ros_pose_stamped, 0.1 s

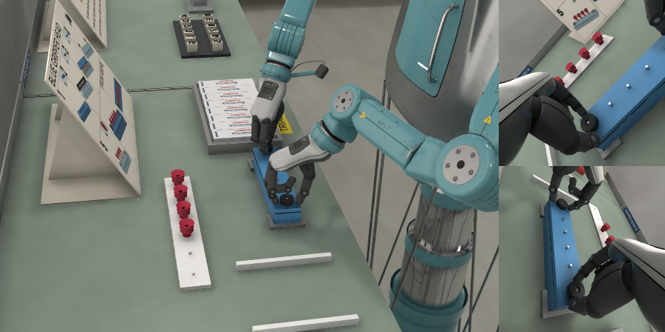R 365 -133 55, 0 0 -100, 62 79 0, 10, tips 9 28 124, 20 63 125, 6 44 69. L 364 58 57, 0 0 -100, -99 10 0, 17, tips 15 -25 124, 15 -69 125, 7 -43 75. Base. Camera 645 1083 805, -17 -82 -54, -98 18 3
right_pose: {position: {x: 0.3648, y: -0.1330, z: 0.0554}, orientation: {x: -0.326, y: -0.945, z: 0.000, w: 0.000}}
right_gripper: {position: 0.0099}
right_thumb: {thumb_x: 0.0090, thumb_y: 0.0285, thumb_z: 0.1245}
right_index: {index_x: 0.0201, index_y: 0.0632, index_z: 0.1249}
right_middle: {middle_x: 0.0064, middle_y: 0.0436, middle_z: 0.0689}
left_pose: {position: {x: 0.3640, y: 0.0584, z: 0.0567}, orientation: {x: -0.670, y: 0.742, z: -0.001, w: 0.001}}
left_gripper: {position: 0.0167}
left_thumb: {thumb_x: 0.0149, thumb_y: -0.0245, thumb_z: 0.1244}
left_index: {index_x: 0.0151, index_y: -0.0693, index_z: 0.1253}
left_middle: {middle_x: 0.0066, middle_y: -0.0431, middle_z: 0.0745}
base: {forward: 0.0000, left: 0.0000, turn_left: 0.000}

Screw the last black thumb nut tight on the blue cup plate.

right_pose: {position: {x: 0.3648, y: -0.1335, z: 0.0548}, orientation: {x: -0.327, y: -0.945, z: 0.002, w: 0.000}}
right_gripper: {position: 0.0001}
right_thumb: {thumb_x: 0.0190, thumb_y: 0.0401, thumb_z: 0.1214}
right_index: {index_x: 0.0168, index_y: 0.0538, index_z: 0.1219}
right_middle: {middle_x: 0.0063, middle_y: 0.0436, middle_z: 0.0681}
left_pose: {position: {x: 0.3643, y: 0.0582, z: 0.0567}, orientation: {x: -0.670, y: 0.742, z: -0.001, w: 0.001}}
left_gripper: {position: 0.0168}
left_thumb: {thumb_x: 0.0157, thumb_y: -0.0243, thumb_z: 0.1243}
left_index: {index_x: 0.0156, index_y: -0.0689, index_z: 0.1253}
left_middle: {middle_x: 0.0066, middle_y: -0.0432, middle_z: 0.0747}
